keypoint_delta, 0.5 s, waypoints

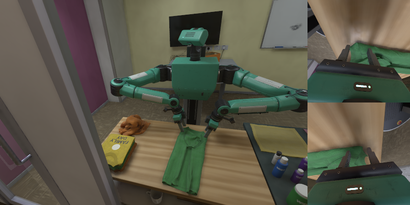R 156 630 781, 29 95 -11, 38 -1 92, 53. L 291 629 715, -29 95 12, -39 0 -92, 56. Base. Camera 1458, -3 48 88, 100 7 0

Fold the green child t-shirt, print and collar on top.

R502505500 L498505500 B500500500
